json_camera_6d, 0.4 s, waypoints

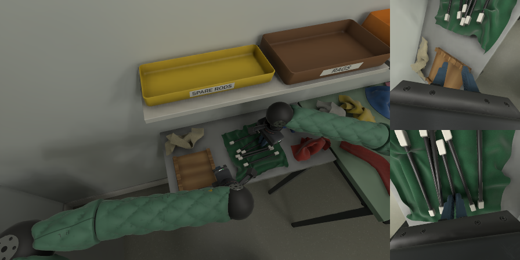R 300 56 816, 3 53 85, -43 -76 49, 6. L 97 166 687, -6 -11 99, 39 91 12, 34. Base. Camera 748, -3 -52 -85
{"right": {"position": [0.300, 0.056, 0.816], "rotation": [-0.901, 0.381, -0.208, -0.433, -0.759, 0.486], "gripper": 0.006}, "left": {"position": [0.097, 0.166, 0.687], "rotation": [0.919, -0.393, 0.016, 0.388, 0.913, 0.123], "gripper": 0.034}, "base": [0.000, 0.000, 0.000]}

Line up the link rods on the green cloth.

{"right": {"position": [0.300, 0.051, 0.810], "rotation": [-0.900, 0.383, -0.207, -0.434, -0.760, 0.484], "gripper": 0.004}, "left": {"position": [0.096, 0.166, 0.687], "rotation": [0.919, -0.393, 0.016, 0.389, 0.913, 0.123], "gripper": 0.034}, "base": [0.000, 0.000, 0.000]}
